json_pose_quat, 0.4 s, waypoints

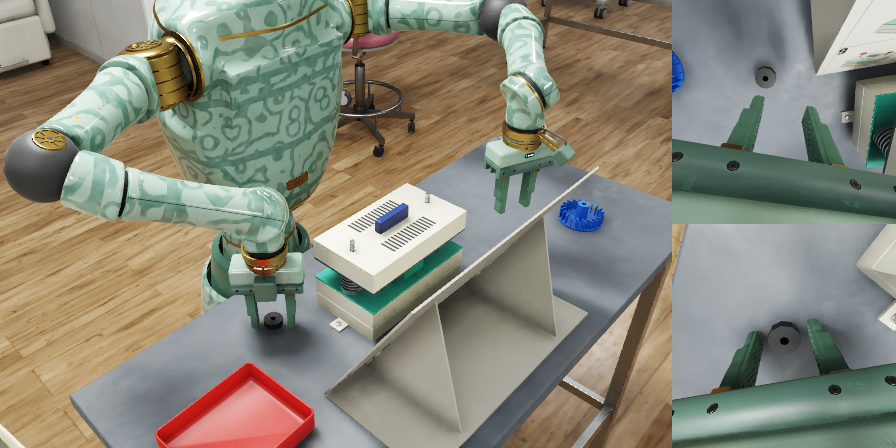R 402 -280 814, 1 0 -100, 71 70 1, 48. L 571 145 911, 1 0 -100, -40 -92 0, 41. Base. Camera 1017 -725 1536, -59 57 -58, 71 70 -3
{"right": {"position": [0.402, -0.280, 0.814], "rotation": [0.003, 0.385, 0.923, 0.002], "gripper": 0.048}, "left": {"position": [0.571, 0.145, 0.911], "rotation": [0.001, 0.979, -0.202, 0.004], "gripper": 0.041}, "base": [0.000, 0.000, 0.000]}

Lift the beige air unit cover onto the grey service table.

{"right": {"rotation": [0.002, 0.384, 0.923, 0.002]}, "left": {"position": [0.539, 0.064, 0.969], "rotation": [0.001, 0.906, -0.424, 0.006], "gripper": 0.038}}
